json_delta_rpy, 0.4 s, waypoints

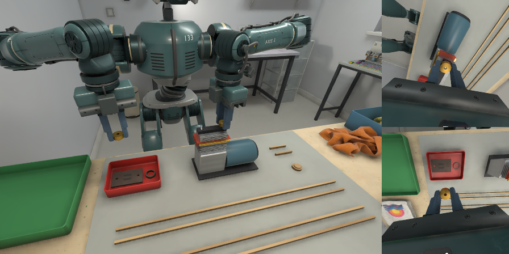R 481 -196 1018, -1 1 -100, -19 98 2, 23. L 452 90 991, 1 0 -100, 98 20 1, 24. Base. Camera 869 -106 1279, -81 19 -56, 23 97 0

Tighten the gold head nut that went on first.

{"right": {"position": {"x": -0.1, "y": 0.0, "z": 0.3}, "grip": 0.12}, "left": {"position": {"x": -0.7, "y": 0.6, "z": -0.8}, "rotation": {"roll": 0.1, "pitch": 0.5, "yaw": -52.1}, "grip": 0.13}, "base": {"forward": -0.1, "left": 0.0, "turn_left": 0.0}}
